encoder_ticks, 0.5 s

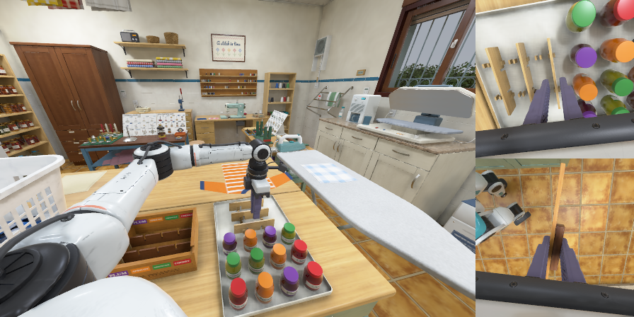R joints 146 64 -117 117 121 -102 4, 339 -300 296, 0 -1 -100, 73 -69 0, 19. L joints 89 56 -90 86 90 -90 -3, 509 354 97, 0 0 -100, -55 -84 0, 20. Torso joints 388. Base. Head 46 25. Camera 134 66 541, 63 65 -42, 72 -70 0
3711,2782,721,3383,3428,885,2093,19,3059,2685,1029,3027,3067,1028,2014,20,388,0,0,2048,2568,2328

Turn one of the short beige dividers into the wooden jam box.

3711,2781,721,3383,3428,884,2093,0,3032,2685,1025,3027,3053,1058,2013,20,388,0,0,2048,2566,2329
